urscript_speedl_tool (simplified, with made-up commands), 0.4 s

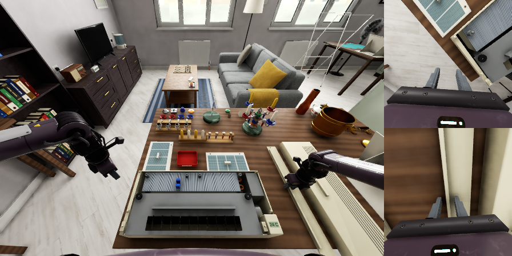R 536 734 270, 0 100 -1, 100 0 0, 30. L -341 541 259, 0 100 0, 71 0 -71, 40. Base. Head 0 45. Camera 753, 0 71 70, 100 0 0

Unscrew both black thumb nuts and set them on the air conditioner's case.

right: speedl(in_tool([-0.003, -0.009, -0.057, 0.00, 0.00, -0.02]), a=5)
right: rq_move(162)
left: speedl(in_tool([0.010, 0.051, 0.009, 0.00, 0.00, 0.00]), a=5)
left: rq_move(163)
set_base([0.000, 0.000, 0.000])
set_head([0.00, 0.00])
